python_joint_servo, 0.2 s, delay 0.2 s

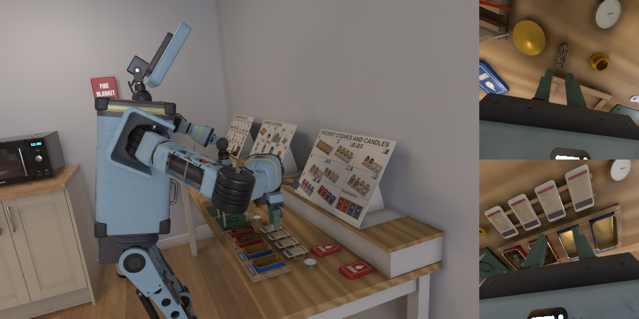R joints 68 56 -72 113 69 -88 63, 398 -278 906, 0 0 -100, -14 -99 0, 45. L joints 101 65 -121 86 94 -60 28, 438 479 867, -1 -2 -100, 16 -99 1, 24. Torso joints 502. Base. Camera 2 -1222 1386, 29 93 -23, 94 -32 -10
right.servo_j([1.188, 0.978, -1.259, 1.975, 1.211, -1.531, 1.092])
right.gripper.move(0.045)
left.servo_j([1.771, 1.136, -2.108, 1.493, 1.641, -1.046, 0.493])
left.gripper.move(0.024)
torso.move(0.502)
base.move(0.000, 0.000, 0.000)

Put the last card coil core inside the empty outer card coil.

right.servo_j([1.188, 0.978, -1.259, 1.974, 1.212, -1.531, 1.091])
left.servo_j([1.719, 1.068, -2.090, 1.390, 1.666, -1.017, 0.460])
left.gripper.move(0.023)
